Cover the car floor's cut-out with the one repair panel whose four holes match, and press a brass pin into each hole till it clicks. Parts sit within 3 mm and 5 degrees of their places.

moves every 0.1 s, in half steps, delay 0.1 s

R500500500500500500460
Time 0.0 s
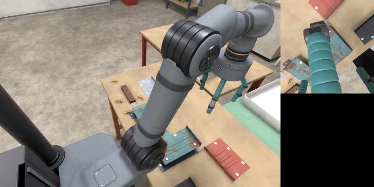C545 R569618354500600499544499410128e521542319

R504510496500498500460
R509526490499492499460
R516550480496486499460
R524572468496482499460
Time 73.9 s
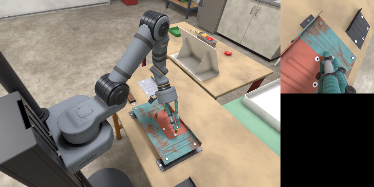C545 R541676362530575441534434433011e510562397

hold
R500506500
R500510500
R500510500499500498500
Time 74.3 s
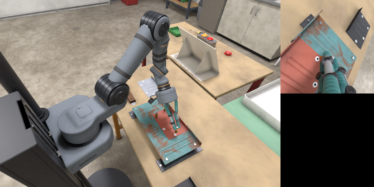C545 R541677362530575441534434433011e510562397

R500510500
R498512501
R498512501
R500512500
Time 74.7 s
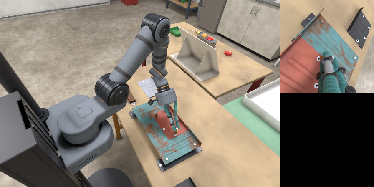C545 R541679362530574440533433433011e511566399

R502510499
R502512499
R502514499
R501514502
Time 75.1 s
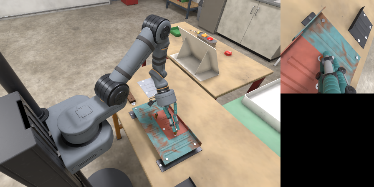C545 R541681362530574440533433434011e512567400

R501514502
R501516502
R503514500
R503514500
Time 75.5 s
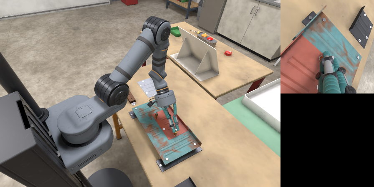C545 R541682362531574440533432434010e513569401

R503516500
R503502500500500500500
R503500500502500503500
hold
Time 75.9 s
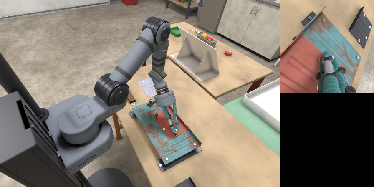C545 R541682362530574439533432434010e513569401

hold
hold
hold
hold
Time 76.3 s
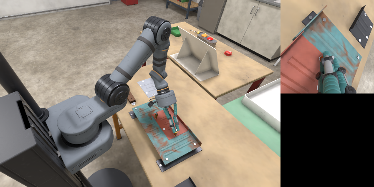C545 R541682362530574440533433434010e513568401

R500498500
hold
hold
R500498500500500500510
hold
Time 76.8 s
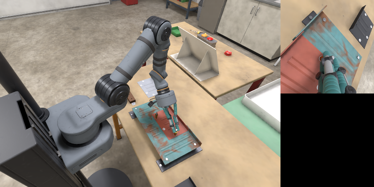C545 R541682362530574440533433434010e513568400

hold
hold
R498486504
R492460510500498500500
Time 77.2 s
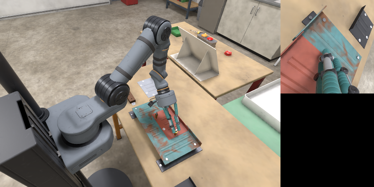C545 R541682362530574440533433433021e513568400

R485440520500496503500
R475434530498492504500
R459450546497484507500
R442476563498476511500
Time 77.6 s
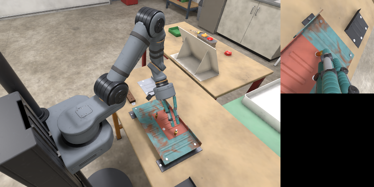C545 R537669367531575442538434435021e500556398

R429496577498468514500
R419510586496462515500
R414518590494460516500
R412520591493458515500
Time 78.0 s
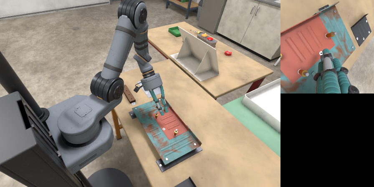C545 R523668382537577448557437447021e487554406

R415520591493458515500
R412520591493458515500
R414520590494460512500
R414518590492458510500
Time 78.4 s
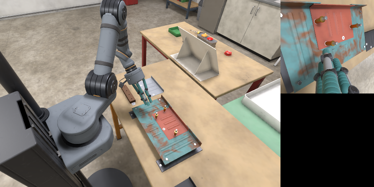C545 R502673404545579458578442476021e463558420

R414518590490458510500
R412518591490458510500
R412518591490458507500
R414518590489458505500
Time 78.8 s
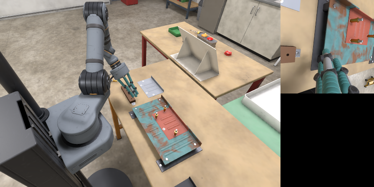C545 R483677424552579467584447506021e443564428

R414518590486458505500
R414518590486458505500
R415518591487458502500
R415518591486458500500
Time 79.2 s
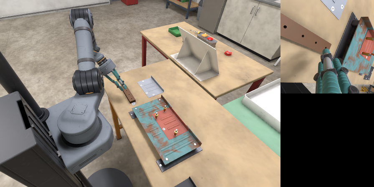C545 R464681444559577477579452538021e425573433

R412518591484458499500
R414518590484458499500
R414518590484458499500
R418518589485458496500
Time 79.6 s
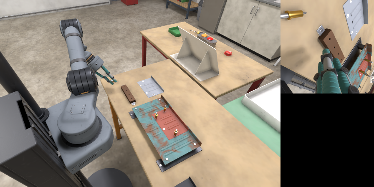C545 R445685464565574486562458566021e409588436

R430516578487464495500
R449518560489474495500
R477522540493482497500
R503530522497490500500
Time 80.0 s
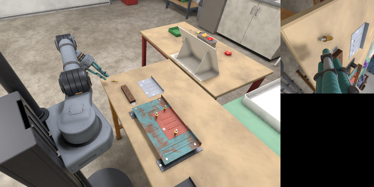C545 R431689478570571494544465583021e400606437

R514526510500496500500
R511514505502498499500
hold
hold
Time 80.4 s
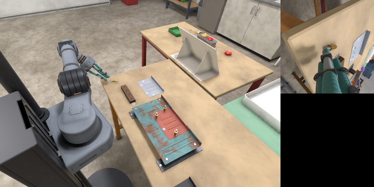C545 R433693480570571495541465584021e401610437

hold
R518504505
R535508507
R539512507
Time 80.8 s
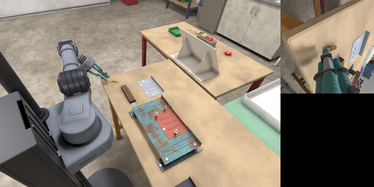C545 R435693481571571495541465584021e403610438

R531514505
R520518503
R510518503500500500496
R504516502
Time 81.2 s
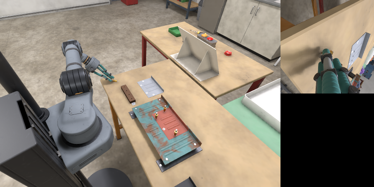C545 R441697482570571495541465584021e406612439

R500512500
hold
R500502500
R500500500500500500483
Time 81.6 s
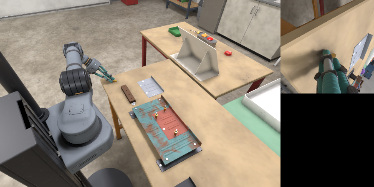C545 R442699482570571495541465584017e406614439

hold
hold
hold
hold
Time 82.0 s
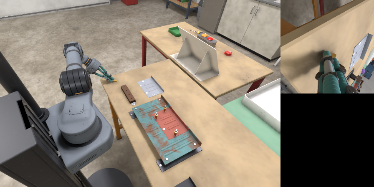C545 R442699482570571495541465584011e406614439

hold
hold
hold
R502476499
R505454494496498501500
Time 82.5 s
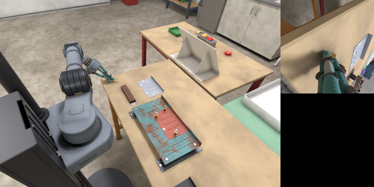C545 R442699482570571495541465584011e406614439

R517454479488492504500
R533466457476484504500
R552472434464474508500
R567474414454468511500
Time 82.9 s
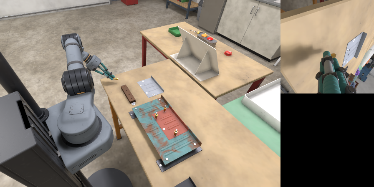C545 R446690475569572494533477592011e411593438

R575474401449466511500
R578472399448462512500
R580470398445460516500
R578472399447462518500
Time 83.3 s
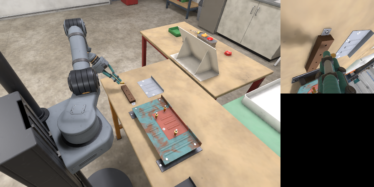C545 R462684455565575486505514599011e425575434

R578472399448462517500
R578472399448460517500
R580472398448460520500
R578472399449460521500
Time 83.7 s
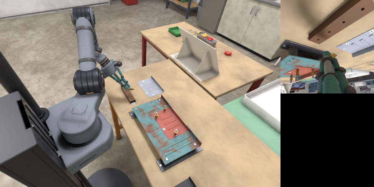C545 R479677432559577476472548583011e440564428

R580472398451458524500
R578472399453460523500
R578470399454460525500
R576470403455460527500
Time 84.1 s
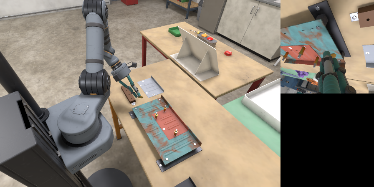C545 R494672413554577468443563553011e453557421

R578472402455458527500
R576472403456460528500
R558478425466470521500
R541484447477478516500e544492462
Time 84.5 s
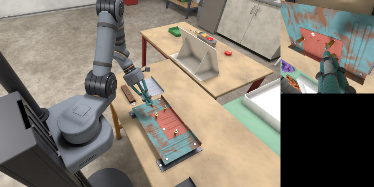C545 R512665389548577458417556507011e473550407

R530488459480480514500e538496464
R530488459482482513500e535496463
R535494453482484515500e540498467
R538504449481482518500e547506472
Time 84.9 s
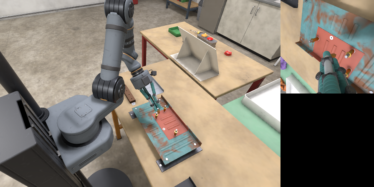C545 R519662379547575454412546487011e481549399

R537520455482480515500e546518489
R527542469485484510500
R516554484492492506500
R507554495
